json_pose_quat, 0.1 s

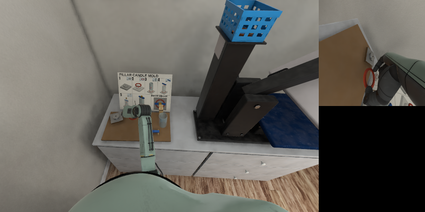R 684 -113 81, 45 -32 -84, 57 82 -1, 34, tips 21 20 133, 21 94 135, 8 54 78, -14 50 70. Base. Camera 100 -35 814, 59 -29 -75, -44 -90 0
{"arm": {"position": [0.684, -0.113, 0.081], "rotation": [0.273, 0.287, 0.914, -0.089], "gripper": 0.034, "thumb": [0.021, 0.020, 0.133], "index": [0.021, 0.094, 0.135], "middle": [0.008, 0.054, 0.078], "ring": [-0.014, 0.050, 0.070]}, "base": [0.000, 0.000, 0.000]}

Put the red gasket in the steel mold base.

{"arm": {"position": [0.715, -0.069, 0.087], "rotation": [0.279, 0.224, 0.932, -0.065], "gripper": 0.019, "thumb": [0.022, 0.032, 0.130], "index": [0.023, 0.079, 0.131], "middle": [0.008, 0.054, 0.077], "ring": [-0.014, 0.051, 0.068]}}
